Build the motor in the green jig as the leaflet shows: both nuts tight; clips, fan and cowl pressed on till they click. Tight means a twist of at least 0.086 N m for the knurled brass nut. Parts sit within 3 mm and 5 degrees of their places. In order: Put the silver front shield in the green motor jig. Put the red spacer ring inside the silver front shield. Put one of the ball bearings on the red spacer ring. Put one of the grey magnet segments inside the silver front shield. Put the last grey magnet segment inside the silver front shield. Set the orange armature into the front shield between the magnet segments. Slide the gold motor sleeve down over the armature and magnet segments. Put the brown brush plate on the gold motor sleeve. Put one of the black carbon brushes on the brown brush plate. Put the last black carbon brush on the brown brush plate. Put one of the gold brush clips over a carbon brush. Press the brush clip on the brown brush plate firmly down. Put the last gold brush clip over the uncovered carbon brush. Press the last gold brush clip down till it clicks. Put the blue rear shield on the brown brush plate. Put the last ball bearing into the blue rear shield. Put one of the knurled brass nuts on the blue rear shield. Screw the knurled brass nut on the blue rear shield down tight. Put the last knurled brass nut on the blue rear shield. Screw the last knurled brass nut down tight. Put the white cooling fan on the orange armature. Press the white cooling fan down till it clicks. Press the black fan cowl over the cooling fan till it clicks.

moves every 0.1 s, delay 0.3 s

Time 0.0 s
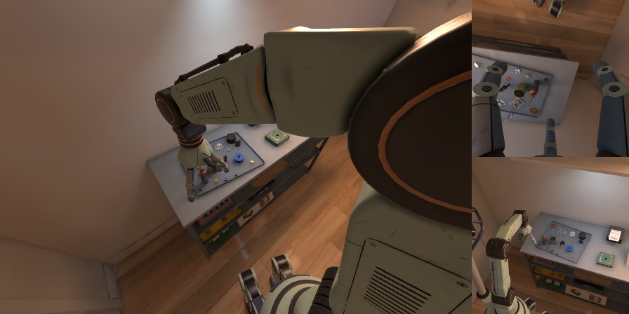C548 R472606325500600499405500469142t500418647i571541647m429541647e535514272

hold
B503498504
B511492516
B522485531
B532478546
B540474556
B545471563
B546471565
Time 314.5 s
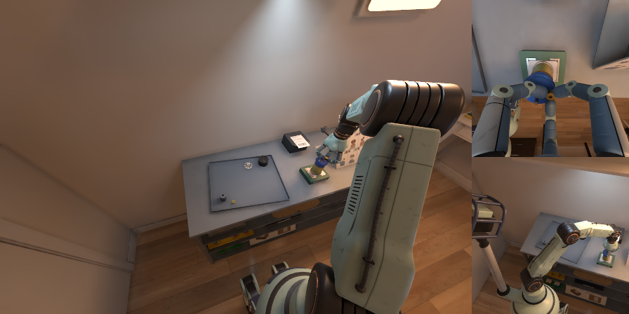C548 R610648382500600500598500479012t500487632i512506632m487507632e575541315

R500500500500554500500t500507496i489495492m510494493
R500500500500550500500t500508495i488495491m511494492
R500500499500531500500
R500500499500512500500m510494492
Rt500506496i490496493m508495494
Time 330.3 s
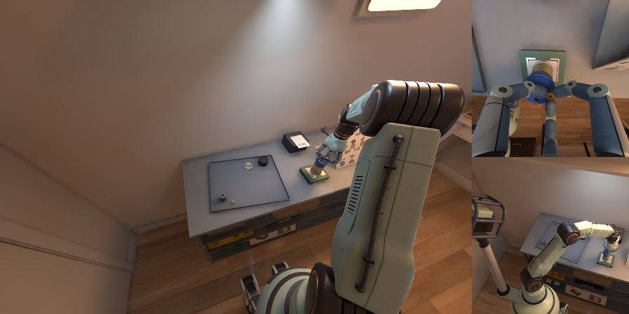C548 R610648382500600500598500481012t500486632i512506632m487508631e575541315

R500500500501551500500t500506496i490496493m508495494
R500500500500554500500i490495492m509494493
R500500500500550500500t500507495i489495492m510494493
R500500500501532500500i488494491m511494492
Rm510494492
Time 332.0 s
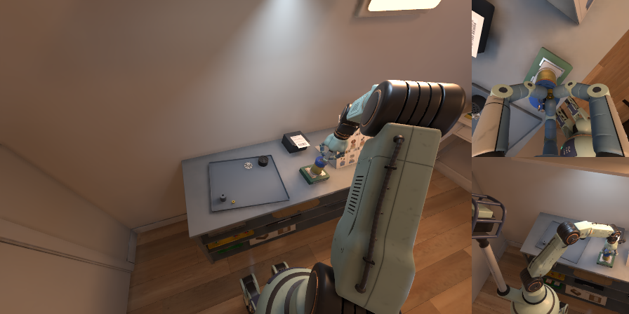C548 R610648382500600500538500407012t500486631i513506632m488507631e575540315

R500500500499450500500i500499500
R499500500500468500500
hold
R500500500
hold
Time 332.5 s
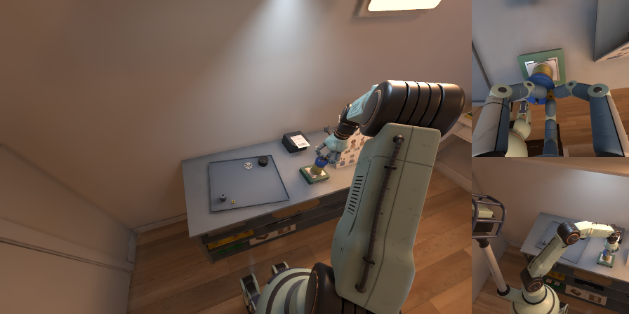C548 R610648382500600500596500472013t500485631i513506632m488508631e575541315

Rt500503502i500502501m498500502
R500500500500501500500t500503499i494498497m504497498
R500500500500504500500t500506496i489495493m509494494
R500500500500517500500t500506495m510494493
R500500499500531500500i490495493
R500500499500543500500i491495493
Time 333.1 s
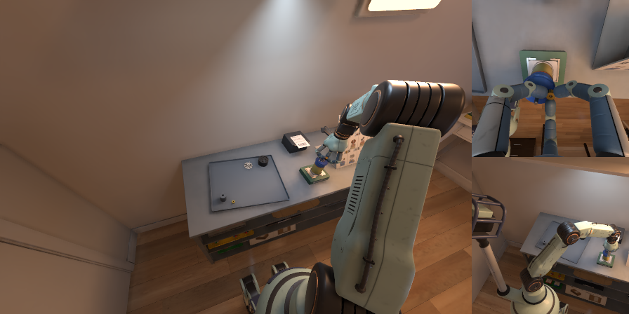C548 R610648382500600500598500481012t500487632i513507632m487507632e575541315

R500500500500551500500t500506496i490495493
R500500500500555500500t500507495i489495492m510494493
R500500500501550500500i488494491m510494492
R500500500501531500500i488495492
R500500500500511500500
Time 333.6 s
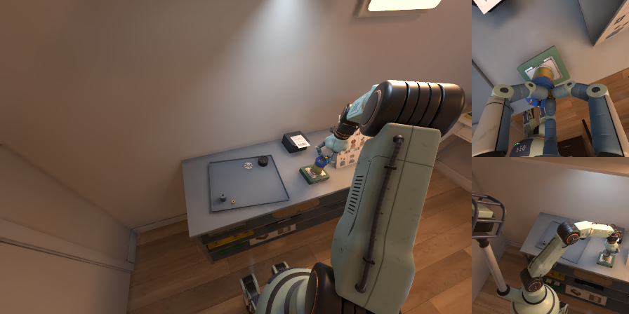C548 R610648382500600500569500427009t500487631i512505631m489507631e575541315

Rt500505497i491496494m507495495
Rt500504497i493497495m505496496
Rt500503498i494498496m504497497
R500500500500499500500t500501499i498499499m502499499
R500500500500496500500t500499500i501501500m499501500
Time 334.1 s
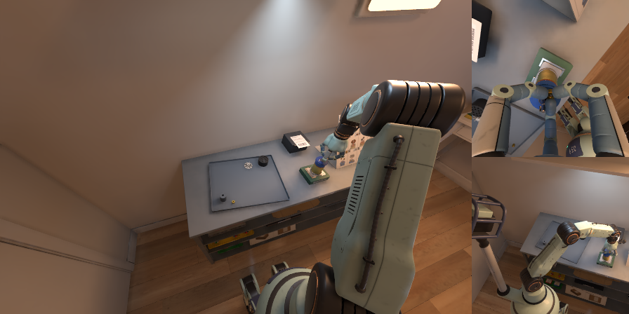C548 R610648382500600500527500404009t500487631i512505631m489507631e575541315

R500500500500483500500t500498500
R500500500500469500500t500499500
R500500500500456500500
R500500500500448500500
R500501500500446499500
R500501500500450499500
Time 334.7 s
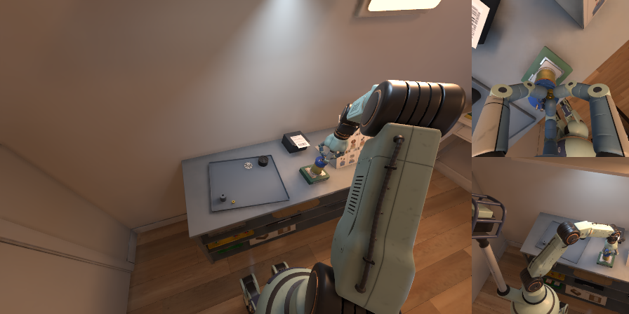C548 R610648382500600500550500413013t500485631i513506631m488508631e575541315

R500500500499469500500
Ri500499500
R500500500500498500500
hold
hold
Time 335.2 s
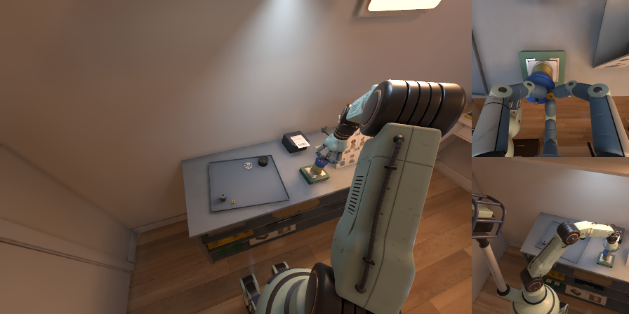C548 R610648382500600500598500481013t500485631i513506631m488508631e575541315

hold
R500500500500501500500t500503501i497500501m498500501
R500500500500505500500t500503499i495499498m504497498
R500500500500517500500t500506497i491497495m508495495
R500501499500531500500t500504496i493497494
R500500499500544500500t500504497i492496495
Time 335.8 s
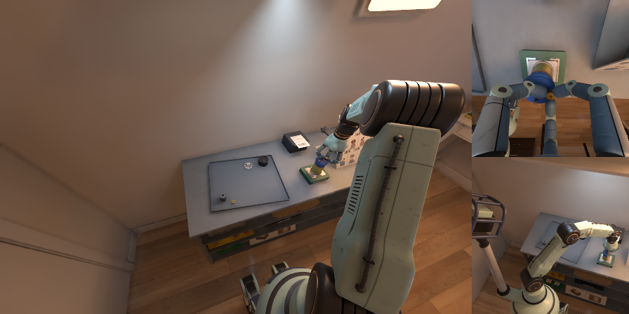C548 R610648382500600500598500482013t500486632i513506632m487508631e575541315

R500500500501551500500t500505497i491496494m507495495
R500500500501554500500t500506496i490496493m508495494
R500500500500551500500i489496492m509494494
R500500500500531500500t500507495i488495491m509494493
R500500500500511500500
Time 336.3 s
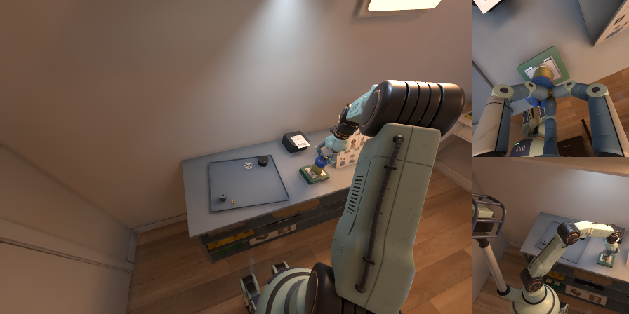C548 R610648382500600500569500428010t500487631i512505631m489507631e575540315

Rt500506496i490496493m507495494
Rt500504498i492498495m505496497
Rt500503498i493498496m504496497
R500500500500499500500t500501499i498499499m502499499
R500500500500495500500t500499500i501500500m499501500
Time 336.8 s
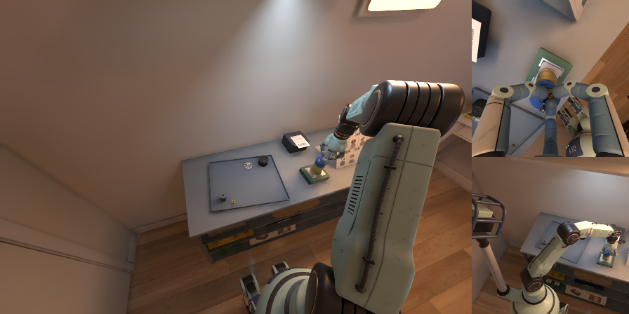C548 R610648382500600500527500404009t500487631i512505631m489507631e575541315

R500500500500483500500t500498500i502501500m498501500
R500501500500469500500
R500501500500456500500
R500500500500448500500
R500499500500447500500
R500500500500450500500
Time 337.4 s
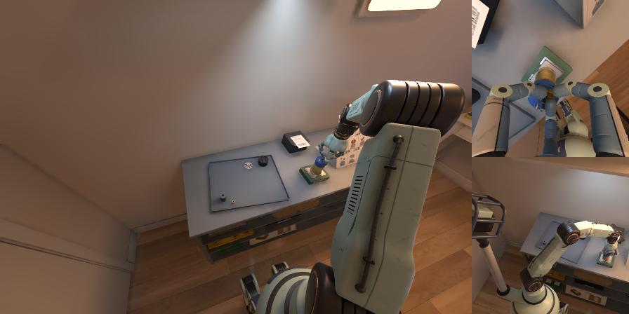C548 R610648382500600500550500413013t500485631i514505632m488508631e575541315

R500500500500469500500t500499500i500501500
R500500500500489500500m499500501
R500500500500498500500t500499501
hold
Rt500504501i496499501m503498501
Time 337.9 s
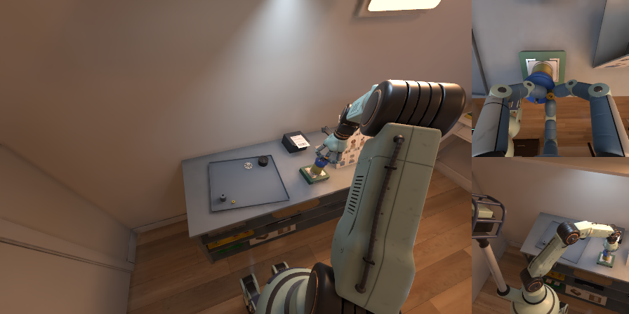C548 R610648382500600500598500480014t500485631i514506632m487508631e575540315

hold
Rt500504501i496499501m504498501
Rt500502499i497499498m503498498
Rt500507494i489494491m511494491
Rt500512490i483491484m517490484
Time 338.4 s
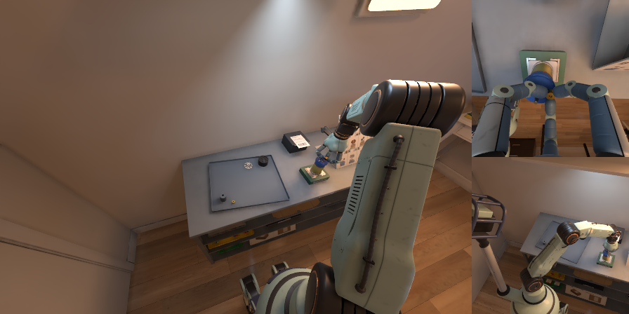C548 R610648382500600500598500482011t500487633i512506633m488507633e575540315

Rt500512491
R500500499500501500500t500509494i487493490m513492490
R500500499500504500500
R500500500500517500500
R500501500500530500500t500510493i485492488m515491488
R500501500500535500500t500509493i485494489m513491489
R500500500500536500500
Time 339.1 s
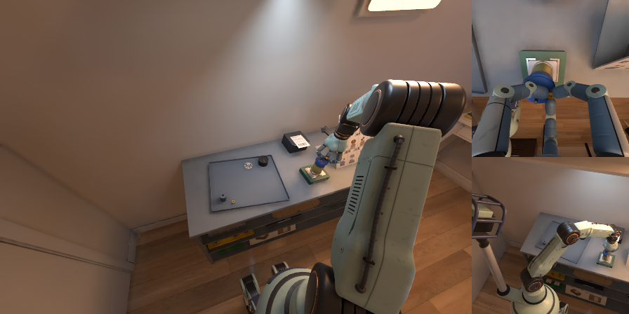C548 R610648382500600500598500479009t500488632i511505632m489507632e575540315

R500500500500536500500t500511492i483493487m515490487
R500500500500535500500t500510493i484494488m514490488
R500500500500534500500t500509494i486495490m512491490
R500500500501531500500
R500500500501519500500
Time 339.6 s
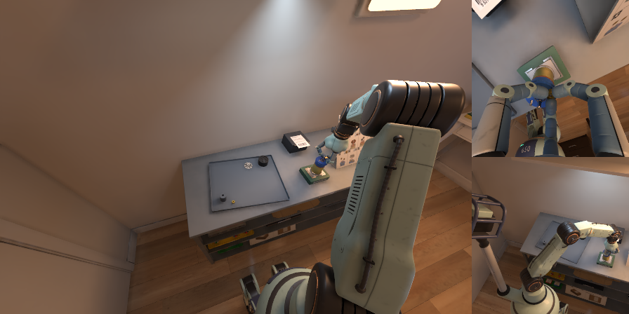C548 R610648382500600500567500426009t500488632i512505632m490507632e575541315

hold
Rt500509493i484495489m512489489
Rt500511492i482495487m514488487
Rt500509494i486495490m511490490
R500500500500501500500t500503498i495498497m504497497
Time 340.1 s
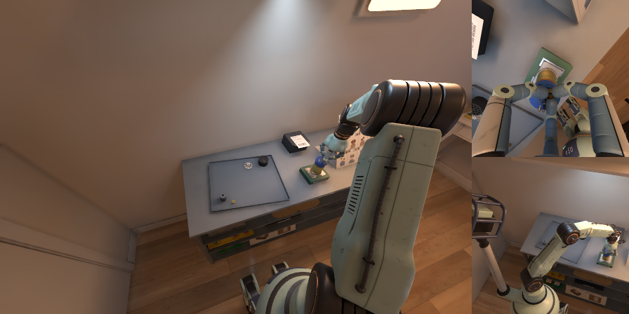C548 R610648382500600500530500405009t500488632i512504632m490508632e575540315

R500501500500500500500t500499500i501500500m499501500
R500501500499486500500t500497500i503502500m497502500
R500501500499470500500t500497500
R500500500500457500500
R500500500500448500500m499500500
R500500500500446500500t500499500i500501500m499499500
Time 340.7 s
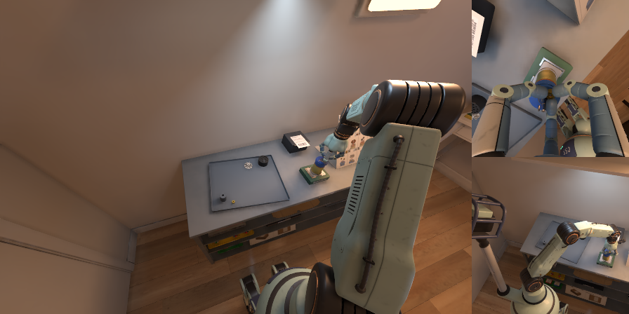C548 R610648382500600500538500408012t500486632i514505632m489509632e575541315

R500500500500450500500i500502501
R500500500500469500500t500499501
R500500500500489500500m499500501
Ri500501500
Rm499500500
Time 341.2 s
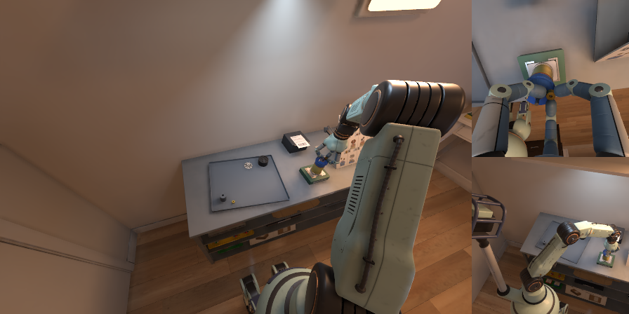C548 R610648382500600500596500473016t500484632i515507632m487509632e575540315

Rt500505500i495498500m504497500
hold
Rt500505500m504497500
Rt500500499i499499499m501499499
Rt500505495i492495493m508495493
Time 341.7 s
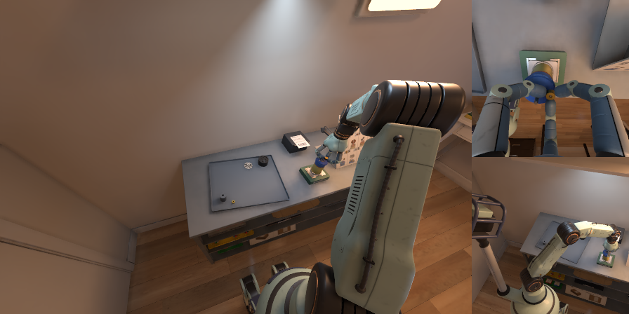C548 R610648382500600500598500482013t500485633i513507633m487508633e575540315

Rt500511491i485491487m515491487
Rt500515489i481489483m520489483
R500499500500501500500t500512492i483491487m517490486
R500499500500504500500t500509494i487493490m514492490
R500499499500516500500
R500500500500530500500
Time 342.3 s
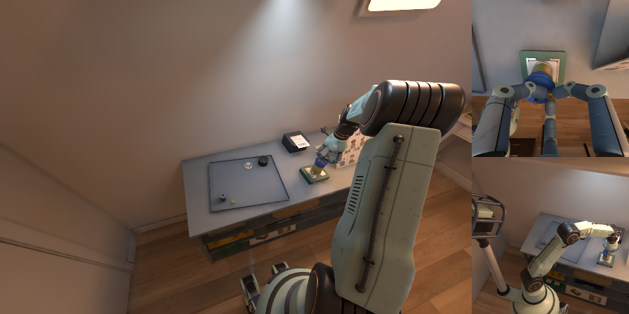C548 R610648382500600500598500482009t500488631i511506632m489507632e575541315

R500500500500536500500i486494490
R500500500500537500500
R500500500500536500500
R500500500500535500500i484496489m511489489
R500500500500534500500
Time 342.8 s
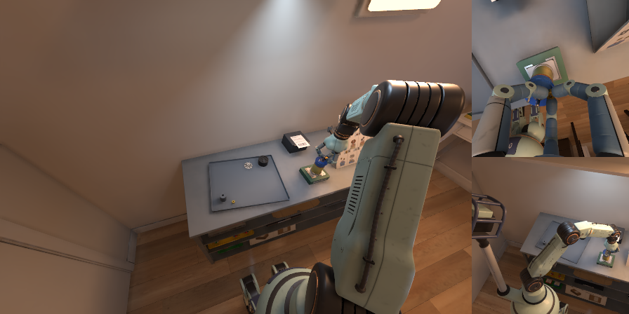C548 R610648382500600500581500441009t500488632i512504632m491508632e575541315

R500500500500531500500
R500500500500519500500t500511493i481497487m512487487
Rt500512491i479496485m514486485
Rt500513490i478495483m515484483
hold
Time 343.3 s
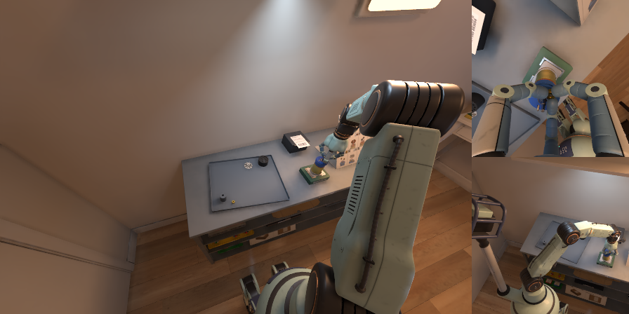C548 R610648382500600500533500406009t500488632i513503632m491509632e575541315

Rt500510493i484494488m512487488
R500500500500502500500t500504498i493499497m504495497
R500500500500500500500t500499500i501501500m499501500
R500500500500486500500t500497500i503502500m497502500
R500500500500470500500t500497500
R500500500500457500500
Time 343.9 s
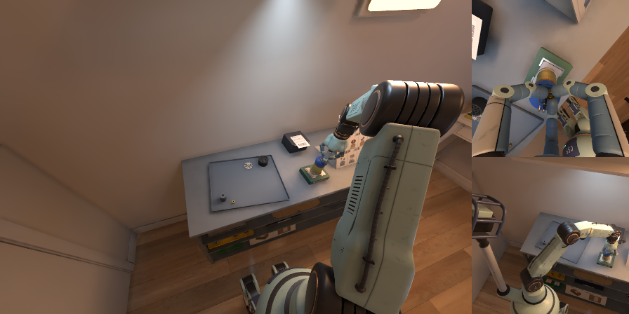C548 R610648382500600500530500405010t500487632i513503632m491509632e575541315

R500500500500449500500i500501500m498500500
R500500500500446500500t500499500i500502500m498499500
R500500500500450500500i499503500m498498500
R500500500500468500500
Rt500499501
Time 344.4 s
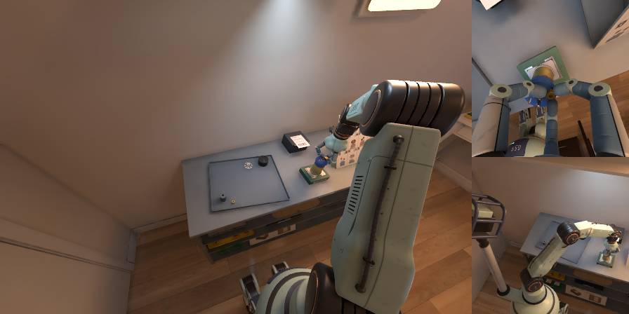C548 R610648382500600500585500447016t500484632i515505632m488510632e575541315

hold
hold
Rt500505500i496498500m504497500
hold
Rt500505500i496498500m504497500
Rt500505500i500501500m499500500
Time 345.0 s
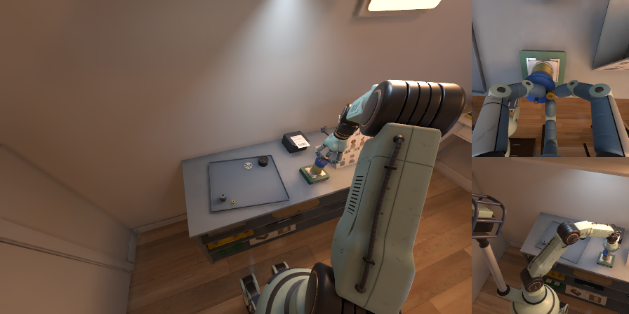C548 R610648382500600500598500482017t500483633i514508632m486509632e575540315

Rt500503498i495498497m505497497
Rt500508493i488493490m513493490
Rt500513489i482489484m519489483
Ri481489484m520489483
Rt500513490
R500500499500501500500
R500500499500510500500
R500500500500524500500i481490484
R500500500500533500500
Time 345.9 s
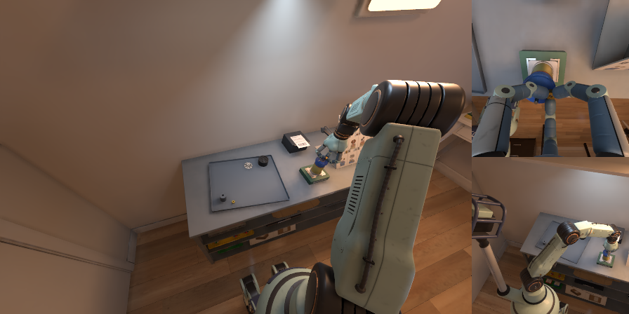C548 R610648382500600500598500482009t500488632i511506632m489506632e575540315

R500501500500537500500t500512491i482492486m516490485
R500501500500536500500t500509493i484495489m512491489
R500501500500535500500i482496488m512489488
R500501500500535500500t500511491i480496485m513487486
R500501500500534501500t500512490i477496484m514485484
